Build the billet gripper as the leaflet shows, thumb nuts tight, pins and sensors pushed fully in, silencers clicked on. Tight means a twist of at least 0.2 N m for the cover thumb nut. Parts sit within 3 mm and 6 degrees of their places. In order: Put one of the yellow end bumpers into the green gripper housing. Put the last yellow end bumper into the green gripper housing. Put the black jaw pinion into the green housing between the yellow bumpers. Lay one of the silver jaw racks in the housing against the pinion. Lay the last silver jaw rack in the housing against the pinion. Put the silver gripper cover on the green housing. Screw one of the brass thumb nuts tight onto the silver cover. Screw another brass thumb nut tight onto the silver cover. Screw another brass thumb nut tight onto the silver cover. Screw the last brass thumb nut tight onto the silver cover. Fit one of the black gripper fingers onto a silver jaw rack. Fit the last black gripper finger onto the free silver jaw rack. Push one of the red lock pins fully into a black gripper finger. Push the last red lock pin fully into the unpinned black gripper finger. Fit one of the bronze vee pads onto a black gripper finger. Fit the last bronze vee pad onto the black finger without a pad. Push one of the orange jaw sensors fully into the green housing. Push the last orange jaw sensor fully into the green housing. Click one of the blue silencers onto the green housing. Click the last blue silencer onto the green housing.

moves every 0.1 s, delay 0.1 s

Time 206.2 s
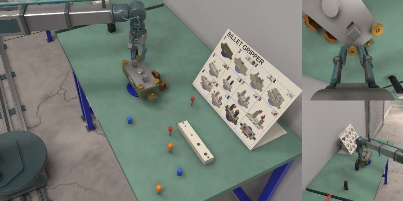C546 R487728537500600500402500519031e461672535

R500500500500434500500
R500500500500434500500
R500500500500433500500
R500500500499433500500
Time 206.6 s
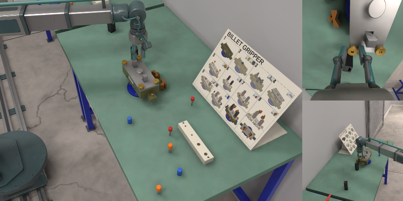C546 R487728537500600500419501441031e461672535

R500500500499434500500
R500500500500434500500
R500500500500434500500
R500500500500434500500
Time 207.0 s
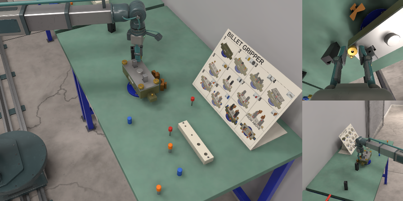C546 R487728537500600500490500401031e462672535

R500500500500434500500
R500500500500433500500
R500500500500433500500
R500500500500434500500
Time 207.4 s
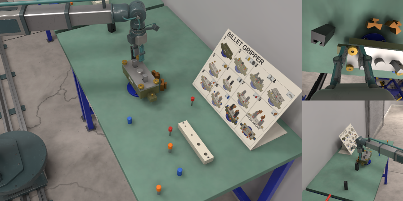C546 R487728537500600500566500425031e462672535

R500500500500434500500
R500500500500434500500
R500500500500434500500
R500500500500434499500
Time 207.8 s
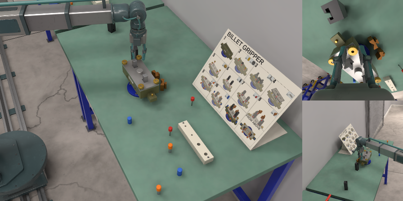C546 R487728537500600500600500499031e462672535

R500500500500434499500
R500500500500433500500
R500500500500435500500
R500500500500445500500
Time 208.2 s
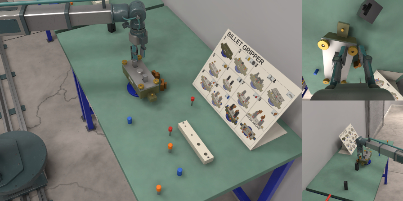C546 R487728537500600500568500573031e462672535

R500500500500460500483
R500500500500487500500
R500500500500513500500
R500500500500539500500
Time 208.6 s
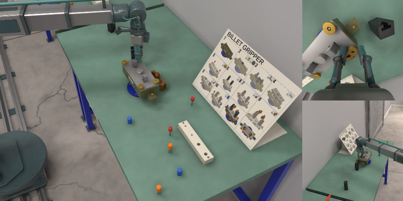C546 R487728537500600500523500597027e462672535

R500500500500555500500
R500500500500563500500
R500500500500566500500
R500500500500566500500
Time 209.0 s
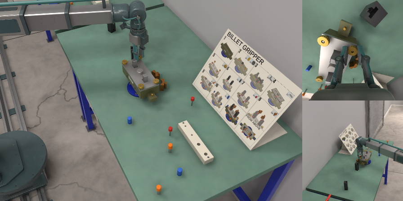C546 R487728538500600500573500569024e462672535

R500500500500566500500
R500500500500566500500
R500500500500567500500
R500500500500567500500
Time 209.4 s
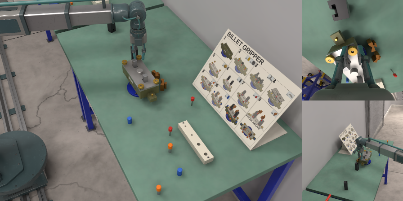C546 R487728538500600500600500493023e462672535

R500500500500566500500
R500500500500566500500
R499500500500566500500
R499500500500567500500
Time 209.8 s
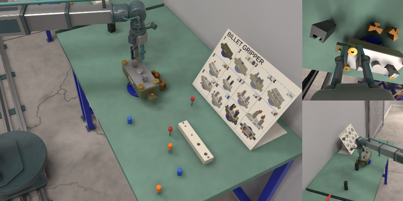C546 R487728538500600500570500428023e462672535

R499500500500566500500
R499500500500566500500
R499500500501566500500
R499500500501567500500
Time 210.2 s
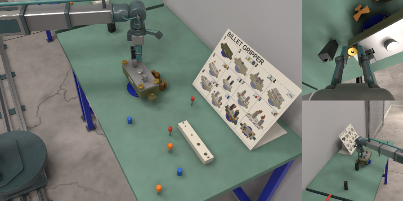C546 R487728538500600500484500401023e461672536

R499500500501567500500
R499500500500566500500
R500500500500566500500
R500500500500566500500
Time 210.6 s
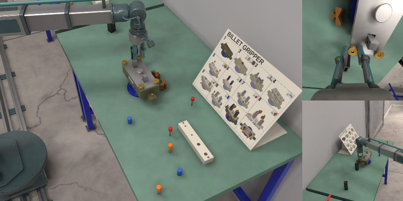C546 R487728537500600500416500446023e462672535

R500500500501567500500
R500500500501567500500
R500500500500566500500
R500500500500566500500
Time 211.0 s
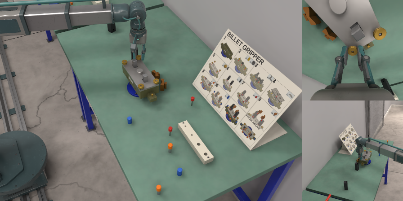C546 R487728537500600500403500525023e462672535

R500500500500564500500
R500500500500555500500
R500500500500542500500
R500500500500525500500
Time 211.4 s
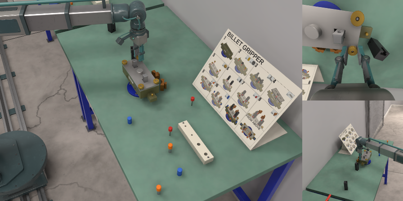C546 R487728537500600500449500586023e462672535

hold
hold
hold
hold
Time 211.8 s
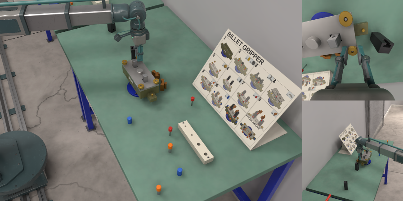C546 R487728537500600500469500595023e462672535

R500500500500489500510
R500500500500475500508
R500500500500458500500
R500500500500445500500
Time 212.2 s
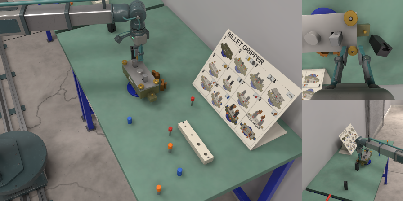C546 R487728537500600500452500588030e462672535

R500500500500437500500
R500500500500434500500
R500500500500434500500
R500500500500434500500
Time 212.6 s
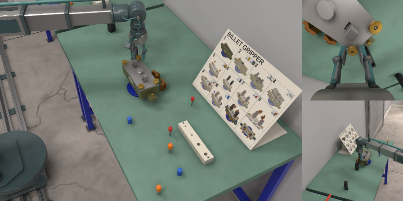C546 R487728537500600500404500529032e462672535

R500500500500434500500
R500500500500434500500
R500500500500434500500
R500500500500433500500
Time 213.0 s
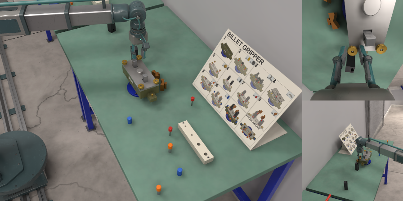C546 R487728537500600500414500449032e462672535

R500500500500433500500
R500500500500434500500
R500500500500434500500
R500500500500434500500
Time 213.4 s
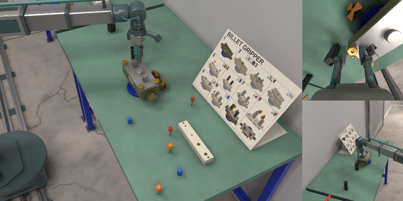C546 R487728537500600500470500405032e462672535

R500500500500434500500
R500500500500434500500
R500500500500434500500
R500500500500433500500
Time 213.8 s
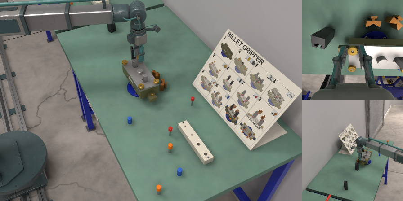C546 R487728537500600500558500419032e462672535

R500500500500433499500
R500500500500434499500
R500500500500434500500
R500500500499434500500
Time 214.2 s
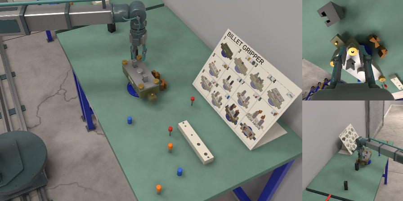C546 R487728537500600501598500478032e462672535

R500500500500434500500
R500500500500434500500
R500500500500434500500
R500500500500435500500
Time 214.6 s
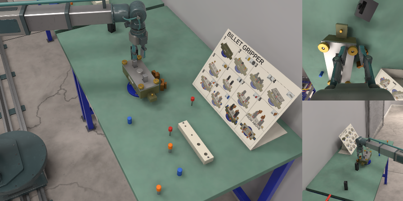C546 R487728537500600500582500557032e462672535

R500500500500445500500
R500500500500460500483
R500500500500487500500
R500500500500513500500
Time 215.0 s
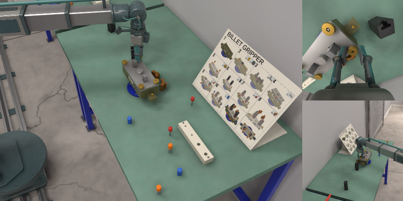C546 R487728537500600500523500597032e462672535

R500500500500538500500
R500500500500554500500
R500500500500563500500
R500500500500566500500
